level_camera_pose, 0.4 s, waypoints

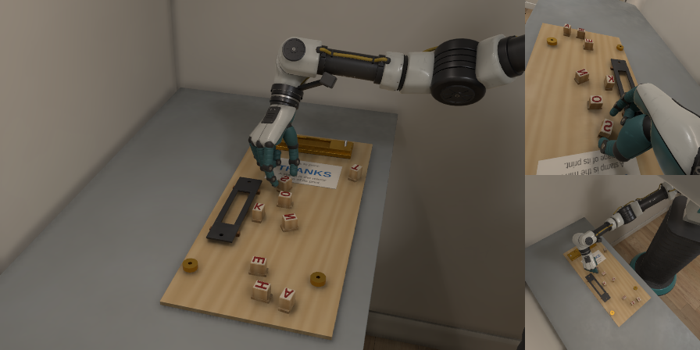R 50 612 974, 22 95 -21, -70 0 -72, 24, tips 15 19 124, 15 74 125, 6 43 74, -10 39 65, -21 39 59. Base. Camera 654, 1 53 85, 100 -1 0
R512653494522595479430500428024t500500500i500500500m500500500r500500500l500500500 B500500500

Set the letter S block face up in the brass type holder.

R513652494508594468403500476024r500501501
